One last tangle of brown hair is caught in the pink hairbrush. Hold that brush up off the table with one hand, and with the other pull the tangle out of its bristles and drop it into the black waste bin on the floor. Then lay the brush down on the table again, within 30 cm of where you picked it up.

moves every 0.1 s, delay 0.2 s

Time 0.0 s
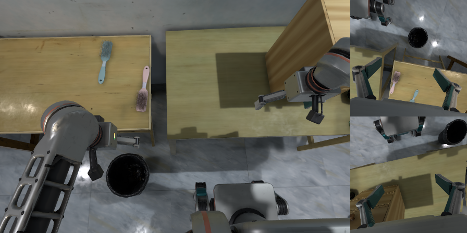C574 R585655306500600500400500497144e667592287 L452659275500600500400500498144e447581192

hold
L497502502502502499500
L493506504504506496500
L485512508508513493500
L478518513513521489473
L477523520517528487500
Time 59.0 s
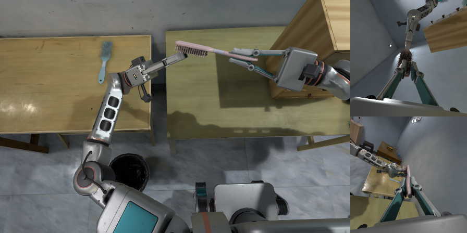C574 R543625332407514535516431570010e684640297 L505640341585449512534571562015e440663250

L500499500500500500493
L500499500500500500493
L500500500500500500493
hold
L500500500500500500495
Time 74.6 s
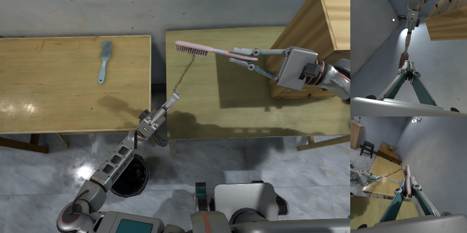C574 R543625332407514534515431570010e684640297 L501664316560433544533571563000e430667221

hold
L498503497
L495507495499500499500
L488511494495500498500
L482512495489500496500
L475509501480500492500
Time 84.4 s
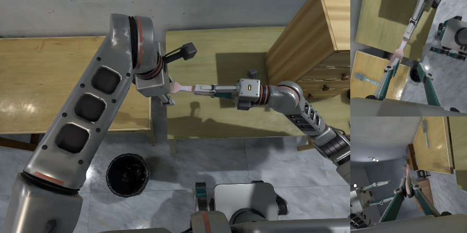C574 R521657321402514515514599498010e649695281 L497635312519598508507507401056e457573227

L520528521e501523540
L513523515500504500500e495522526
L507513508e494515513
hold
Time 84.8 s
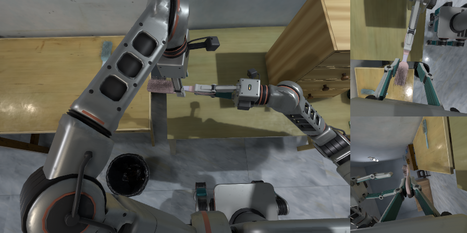C574 R521657321402514515514599498010e649695281 L507642321515599497485499401056e461579246

R500500500 L501502501
L500501500500500500500
hold
hold
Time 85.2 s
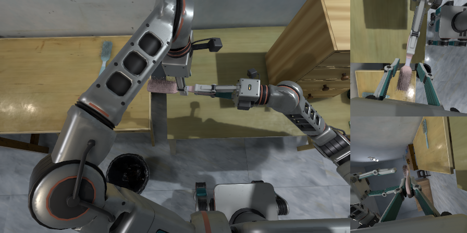C574 R521657321402514515514599498010e649695281 L509646323515599498484500401056e460582250

L500506501500500500485
L500513501499500500484
L500521501
L501526501498499501500
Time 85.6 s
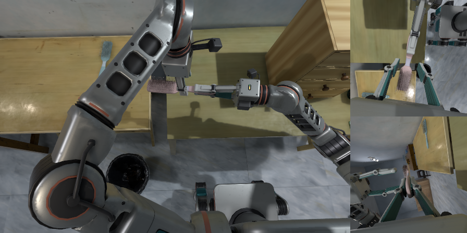C574 R521657321402514515514599498010e649695281 L508646323515599498484500401056e460583250

L501523500
L501517499
L501509500500500500500
hold
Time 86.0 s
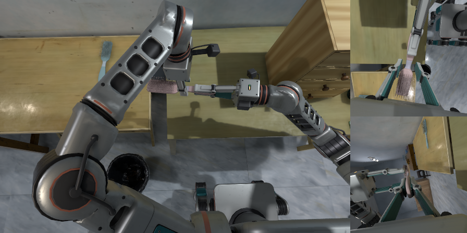C574 R521658321402514515514599498010e649695281 L509654323514599496484498401040e459585252

L500501500
L500500500500500500460
hold
hold
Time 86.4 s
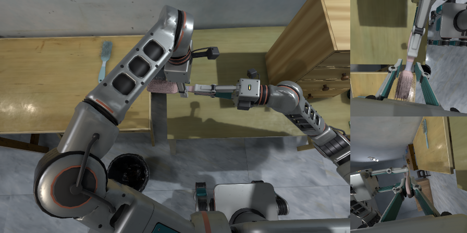C574 R521657321402514515514599498010e649695281 L509656323514599496484498401040e459585252

hold
L500500500
hold
hold
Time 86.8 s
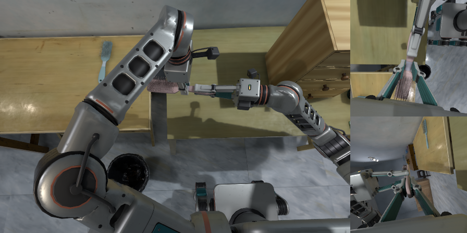C574 R521657321402514515514599498010e649695281 L509656323514599496484498401021e459585252

hold
R500500500500500500534
hold
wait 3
R500500500
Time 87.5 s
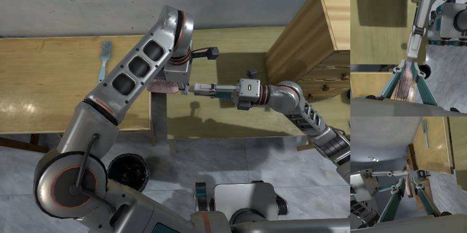C574 R521657321402514515514599498036e649695281 L509656323514599496484498401021e459585252

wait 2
R505499499 L495501501
R511498498 L489502502
R520497496 L478503503
R528496493 L469505505
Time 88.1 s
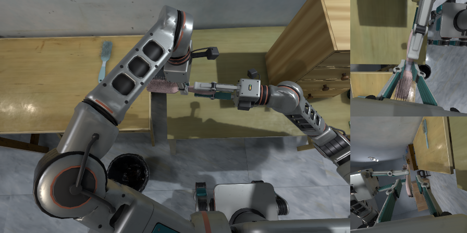C574 R522657321402514515514599498045e649695281 L508656323514599496484498401021e459586252

R534495489 L462508507500498500500
R536495485 L460512508500495501500e487512496
R535495482 L460519510499488502500
R533496481e531504496 L462526512499481503500
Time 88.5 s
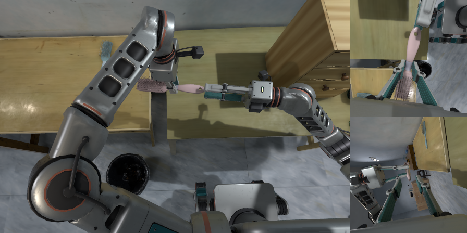C574 R531656318402514516514599498045e656697280 L498658325515599496485498401021e456587251

R526496484 L465532514499474503500
R519497488 L467536516499470504500
R510499493 L468539516499468504500
L468540517499467504500
